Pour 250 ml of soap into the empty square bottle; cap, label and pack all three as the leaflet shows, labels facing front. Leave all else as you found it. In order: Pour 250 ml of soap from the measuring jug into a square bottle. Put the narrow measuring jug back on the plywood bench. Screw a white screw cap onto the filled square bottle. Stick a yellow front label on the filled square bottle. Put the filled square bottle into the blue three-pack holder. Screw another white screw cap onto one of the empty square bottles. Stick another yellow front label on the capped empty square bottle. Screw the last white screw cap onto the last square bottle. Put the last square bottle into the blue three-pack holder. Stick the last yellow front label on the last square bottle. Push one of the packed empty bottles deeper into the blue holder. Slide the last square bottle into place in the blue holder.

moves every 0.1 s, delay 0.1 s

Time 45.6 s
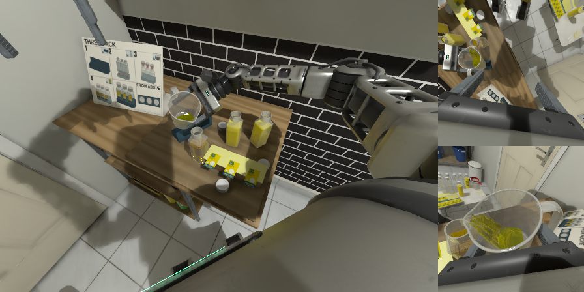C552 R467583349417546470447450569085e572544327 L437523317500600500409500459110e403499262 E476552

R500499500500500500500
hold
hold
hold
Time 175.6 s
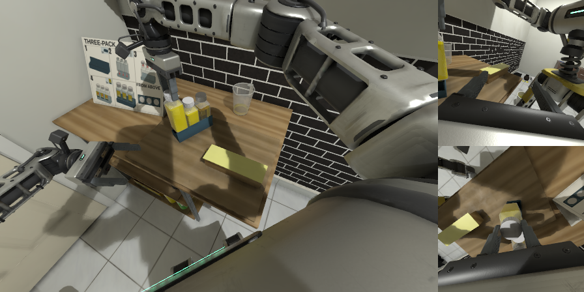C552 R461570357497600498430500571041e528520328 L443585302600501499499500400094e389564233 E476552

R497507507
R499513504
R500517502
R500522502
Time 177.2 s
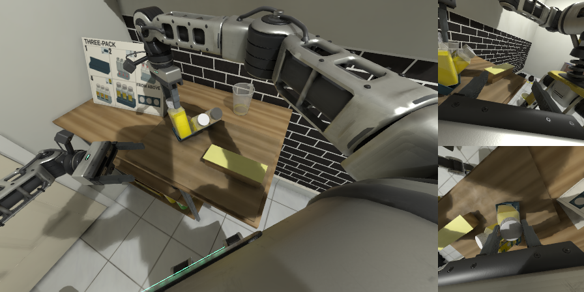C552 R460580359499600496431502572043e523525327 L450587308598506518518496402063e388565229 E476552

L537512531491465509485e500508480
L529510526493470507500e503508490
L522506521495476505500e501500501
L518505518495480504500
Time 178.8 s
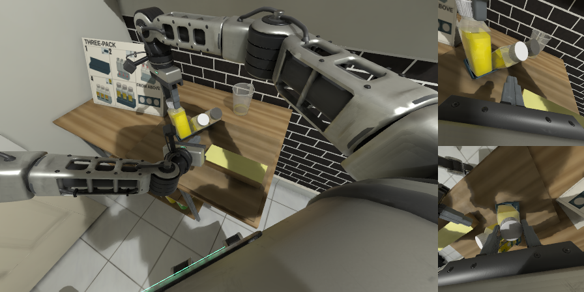C552 R460580360499600497431502572043e524525327 L484599338508545589600497493000e415545275 E476552

L515508515496485503500e541511515
L510506515498494501500
L506506515
L502506514
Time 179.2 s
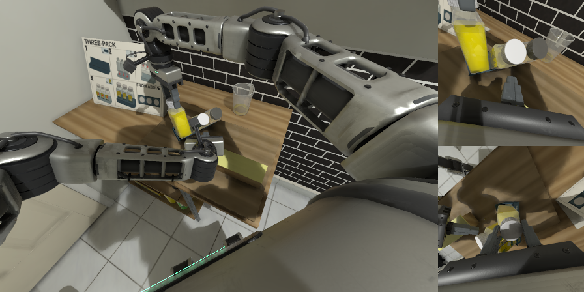C552 R460580360499600497431502572043e524525327 L489601344494549587600500507000e427548280 E476552

L499505513
L497505512
L497505512
L498504509
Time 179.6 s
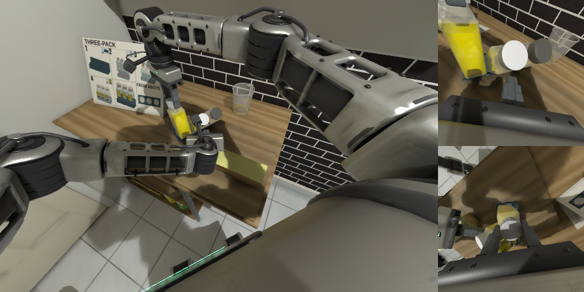C552 R460580360499600497431502572043e524525327 L488603349494548587600500507000e428549280 E476552

L499502504
hold
hold
R500501501 L498501501
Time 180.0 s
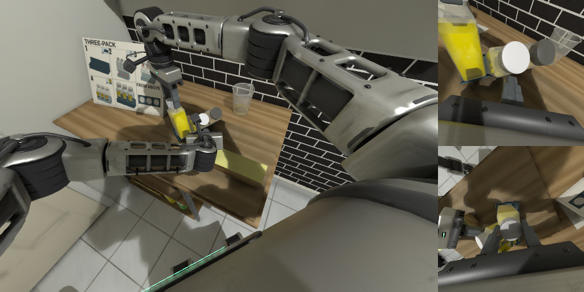C552 R460580360499600497431502572043e524525327 L488604350494548587600500507000e428549280 E476552

R500498501 L498502502
R500495501 L498501502
R499494502 L499499501
R498494502 L498498501
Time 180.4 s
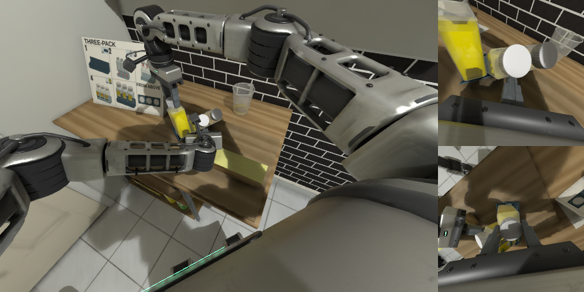C552 R460579359498600498430501572043e525525327 L487604351494549587600500507000e428549279 E476552

R498495502 L498497502
R498496503 L497496503
R497498503 L497495505
R497500503 L496495506
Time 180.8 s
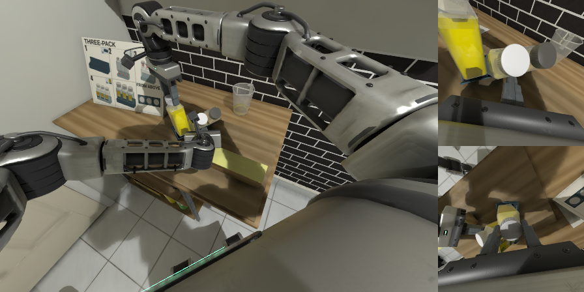C552 R459577361498600498430500572043e523524326 L486603352494549587600500507000e427548279 E476552

R497501503 L496496506
R497501504 L495496505
R497500503 L495497505
R499500502 L497498503
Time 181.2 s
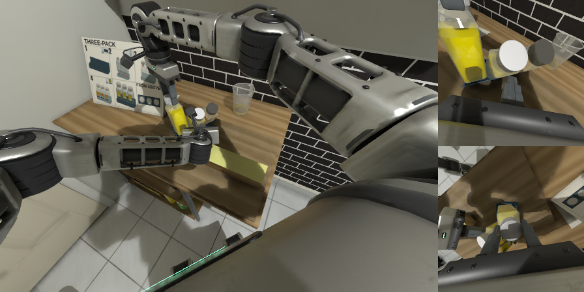C552 R458578362498600498430500572043e520524325 L484601354494549587600500507000e426547279 E476552

hold
R500499500
hold
L500500500
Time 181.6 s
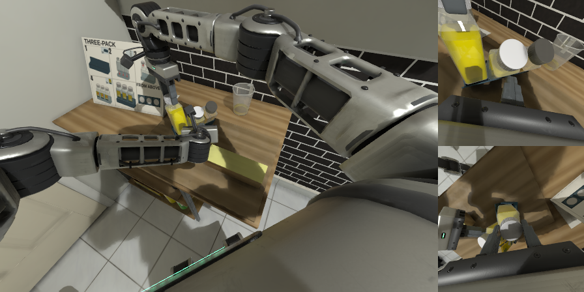C552 R457578363498600498430500572043e519525325 L484601355494549587600500507000e426547279 E476552

R500497501 L499499502500499500500
R499495502501500501500 L498498503
L497497504
R499499502502501502500 L496497505
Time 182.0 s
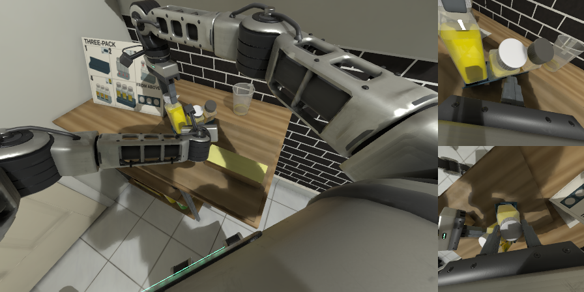C552 R457577363497600499430499572043e519524325 L483600356494549587600500507000e426546279 E476552

R499502502502501502500 L496497506
R500503501502500502500 L496497506
R500503501502500502500 L496497505
R500504501501501501500 L497498504
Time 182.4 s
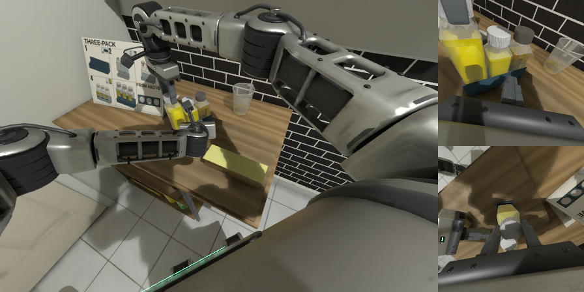C552 R457578364494600502431494572043e523525326 L481599358494549587600500507000e425545279 E476552

R499504501501501501500
R499504501502501502500
R500504500502501502500
R501504500502500502500
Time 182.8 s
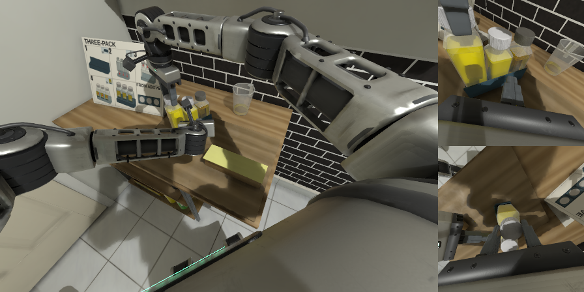C552 R457580364492600505432491573043e524525327 L481599359494549587600500508000e425545280 E476552

R500505500502500502500
R500507500502501502500
R501509500502501502500
R501510500
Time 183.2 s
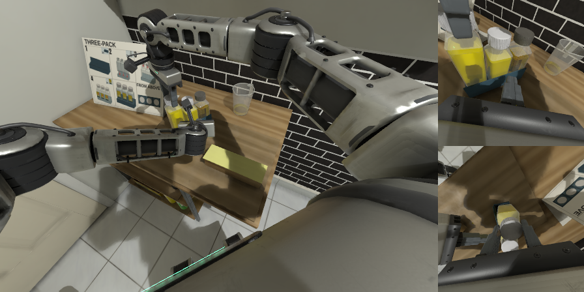C552 R457581364489599508433487573043e527526328 L481599359494548587600500507000e425545280 E476552

R500511501501500501500
hold
hold
hold
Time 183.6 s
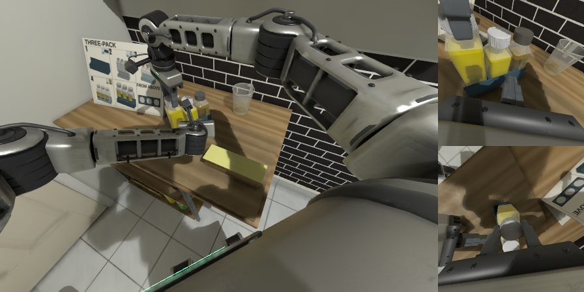C552 R457581364488599509433485573043e528526329 L481599359494548587600500507000e425545280 E476552

hold
L499501502
hold
L499501502
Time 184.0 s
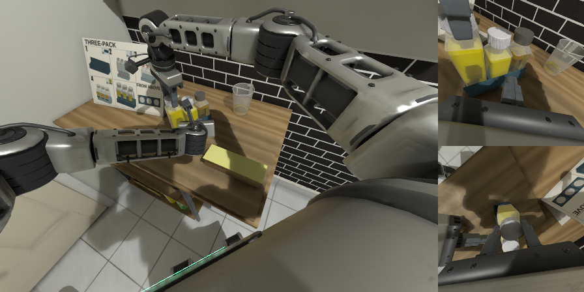C552 R457581364488599509433485573043e528526329 L481599359494548587600500508000e425545280 E476552

hold
hold
hold
R500504501 L500497493500500500526
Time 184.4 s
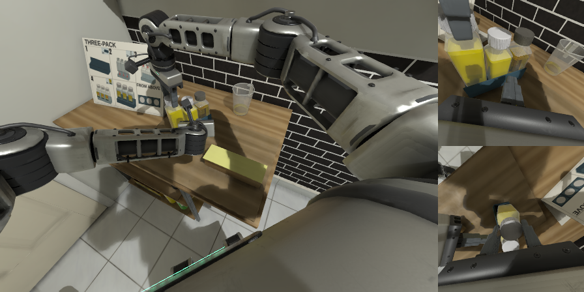C552 R457581364488599509433485573043e528526329 L481599359494548587600500507000e425545280 E476552

R500498500 L501492484500500500540
R501494498500499500500 L501489480500500500540
R503492495500497501500 L501488480500500500540
R505494494501496501500 L501488480500500501537
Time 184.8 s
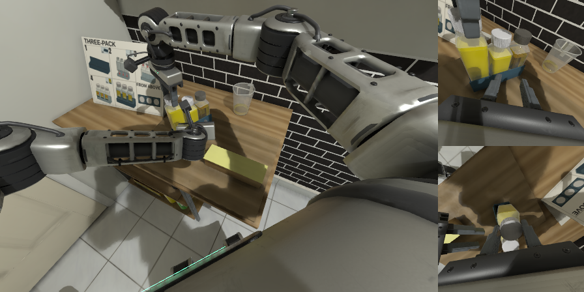C552 R457579363488599509433485572043e529525328 L482595352494548587600500507054e423544279 E476552

R505498495501496501500 L501490481
L501494488
hold
hold
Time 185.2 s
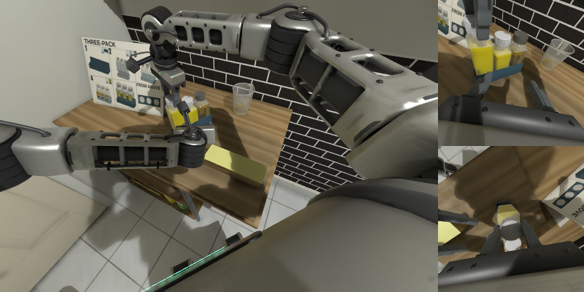C552 R459579362486599509430484569043e533525330 L482591346493548587600500507077e420542278 E476552

hold
hold
hold
L501500499
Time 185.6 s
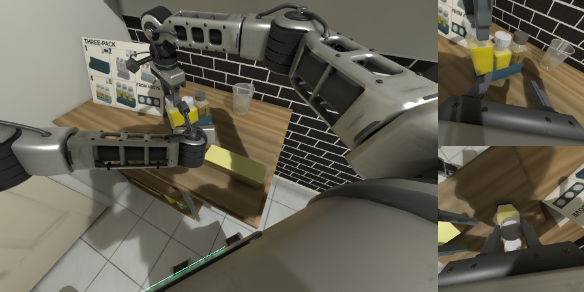C552 R459579361486599509430484569043e533525330 L482592346493548587600501507077e420542278 E476552

hold
hold
hold
R500502500
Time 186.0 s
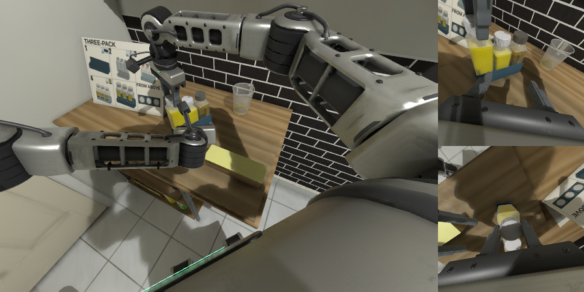C552 R459579361486599509430484569043e533525330 L482592346493548587600501507077e420542278 E476552

R500505500
R501506499
R501506499
hold
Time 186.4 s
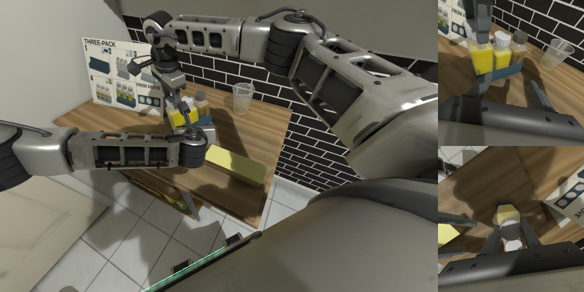C552 R459581361486599509430484569043e533526330 L482592346493548587600501507077e420542278 E476552

hold
hold
R500505500
R500512500
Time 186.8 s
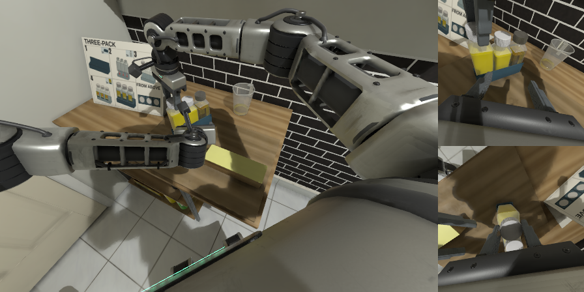C552 R459582361486599509430484569043e533526330 L482592346493548587600501507077e420542278 E476552

R500513500
R500509500500500500518
R499504500
hold
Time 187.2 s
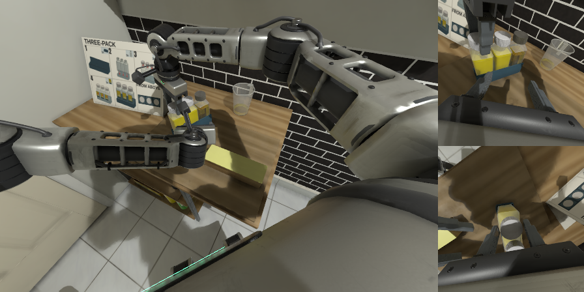C552 R459587362486599509430484569061e533529330 L482592346493548587600501507077e420542278 E476552

R500501500
hold
hold
hold
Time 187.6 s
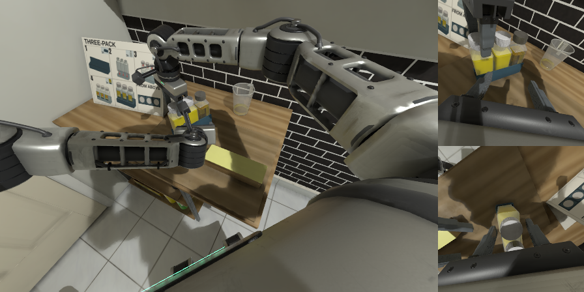C552 R459587361486599509430484569061e533529330 L482592346493548587600501507077e420542278 E476552

R502484499
R503470498499503500510
R502471499498518499500
R500482501496534498509
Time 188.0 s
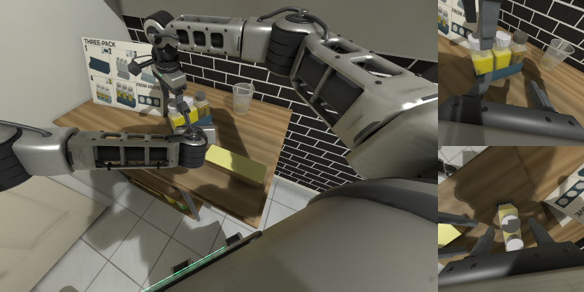C552 R459578361488599509437485577071e533524330 L482592346493548587600501507077e420542278 E476552

R498487503494542498500
R498488503494544498509
R498488503494545498500
R497488503495545498509
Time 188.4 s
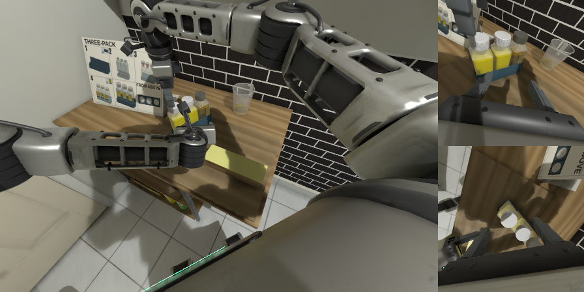C552 R459573362495600506487493599089e528522328 L482592346493548587600501507077e420542278 E476552

R497488503495545498500
R497489502495542498500
R498493501497526499500
R500498500499509499500
